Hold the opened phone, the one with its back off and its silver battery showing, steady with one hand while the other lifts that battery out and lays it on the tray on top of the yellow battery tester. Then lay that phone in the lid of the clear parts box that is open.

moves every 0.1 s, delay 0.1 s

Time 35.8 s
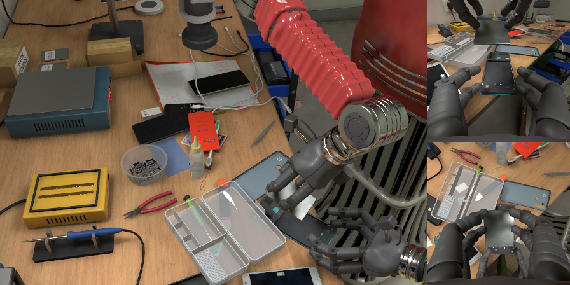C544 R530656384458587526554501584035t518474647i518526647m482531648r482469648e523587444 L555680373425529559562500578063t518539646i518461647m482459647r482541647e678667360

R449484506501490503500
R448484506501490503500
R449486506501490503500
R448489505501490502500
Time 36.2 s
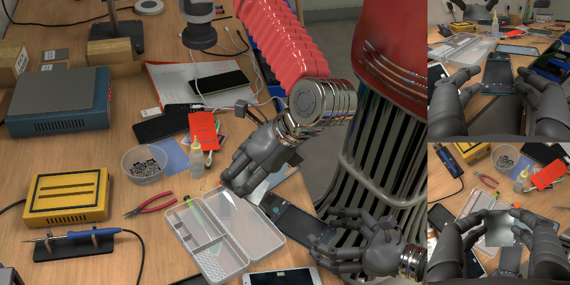C544 R508650387452585521541501591035t518474647i518526647m482531648r482469648e516582453 L555680373425529559562500578063t518539646i518461647m482459647r482541647e678667359

R447492506501490502500
R448496506501490501500
R448499506501490501500
R447503506500490500500
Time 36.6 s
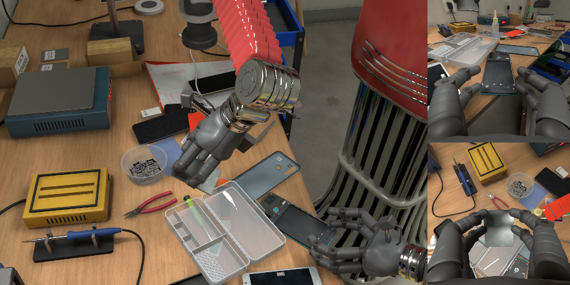C544 R485647389447584515527500596035t518474647i518526647m482531648r482469648e510581461 L555680373425529559562500578063t518539646i518461647m482459647r482541647e678667359

R448506506500490500500e486514517
R449509506500490499500e488515515
R448513506500490499500
R449514506500490499500
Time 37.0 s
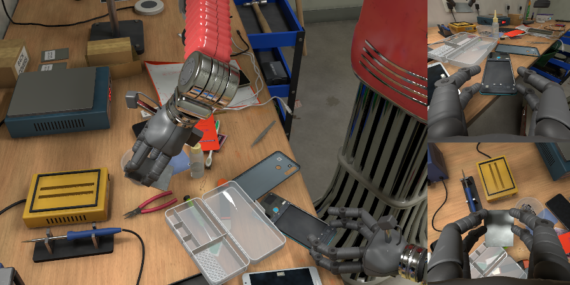C544 R465650391447584509515499599035t518474647i518526647m482531648r482469648e506586466 L555680373425529559562500578063t518539646i518461647m482459647r482541647e678668359

R450517506500491498500
R450517505499491498500
R451517505499490498500
R458515504499491498500
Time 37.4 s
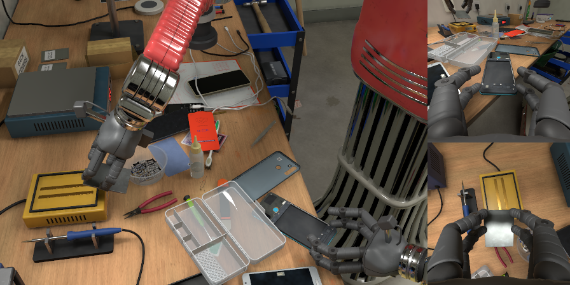C544 R441658394449586500499499600035t518474647i518526647m482531648r482469648e504595468 L555680373425530559562500578063t518539646i518461647m482459647r482541647e678668359

R464513502499493498500
R471509501500494499500
R479507501500496500500
R489504500500498500500
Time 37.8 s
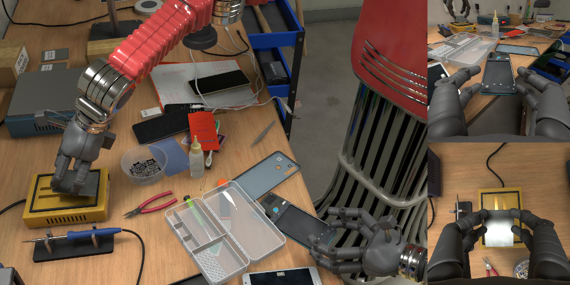C544 R426664396451587495489500599035t518474647i518526647m482531648r482469648e509603459 L555680373425530559562500578063t518539646i518461647m482459647r482541647e678667359

R496501499500499500500
hold
hold
hold
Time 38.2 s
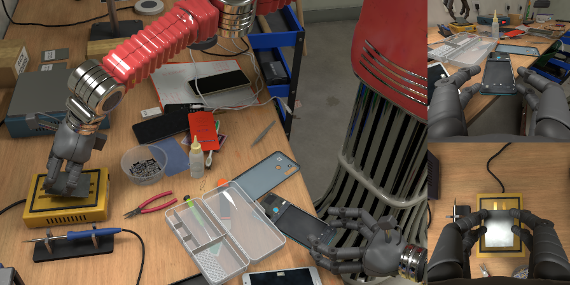C544 R424664396452587494488500599035t518474647i518526647m482531648r482469648e511605456 L555680373425530559562500578063t518539646i518461647m482459647r482541647e678668359

hold
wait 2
R500498499
hold
hold
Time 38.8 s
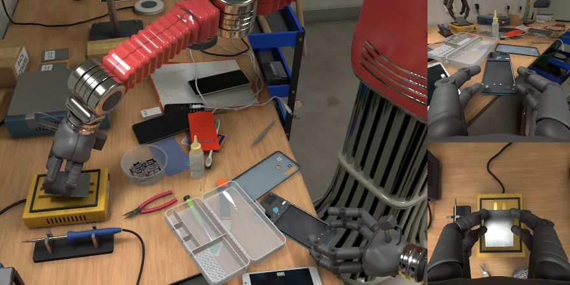C544 R424664396451587494488500599035t518474647i518526647m482531648r482469648e512605455 L555680373425530559562500578063t518539646i518461647m482459647r482541647e678668359

R500499501
hold
R500500501
R501503500
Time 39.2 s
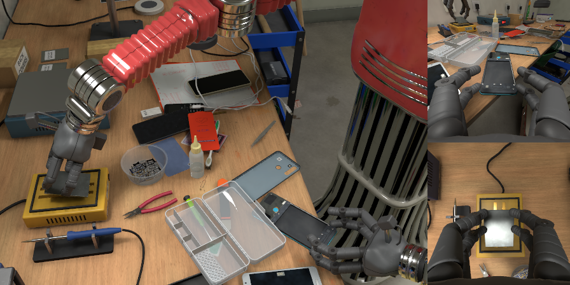C544 R424664396451587494488500599035t518474647i518526647m482531648r482469648e511605457 L555680373425530559562500578063t518539646i518461647m482459647r482541647e678668359

R501504501
R500504501
R500504501
R501504501500500499500
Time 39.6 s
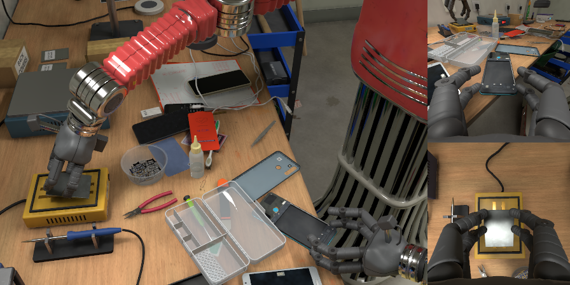C544 R424667397451587494488500599035t518474647i518526647m482531648r482469648e510605458 L555680373425530559562500578063t518539646i518461647m482459647r482541647e678668359

R501504501
R500505501
R500505500
R500504500
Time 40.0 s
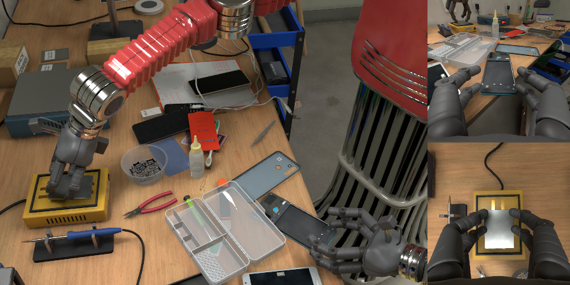C544 R424669397452588494488500599035t518474647i518526647m482531648r482469648e511607457 L555680373425530559562500578063t518539646i518461647m482459647r482541647e678668359

R500504500
R500505500
R500499500
hold
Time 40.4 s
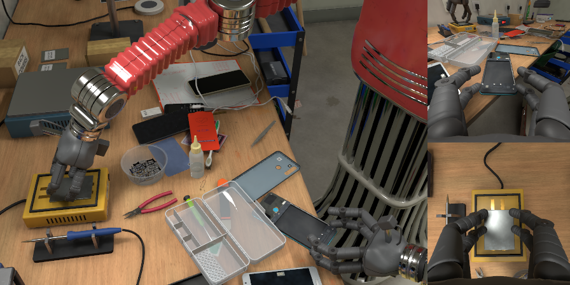C544 R424670397452588494488500599035t518474647i518526647m482531648r482469648e511607457 L555680373425529559562500578063t518539646i518461647m482459647r482541647e678668359

hold
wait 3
Rt500499500i500501500r500540483 Lt500501500i500499500r500461489
Rt500495500i500505500m500463484r500537484 L502507498t500504500i500496500m500536491r500464491
Rt500492500i500508500m500466486r500534486 L502506499t500508500i500492500m500532492r500468492
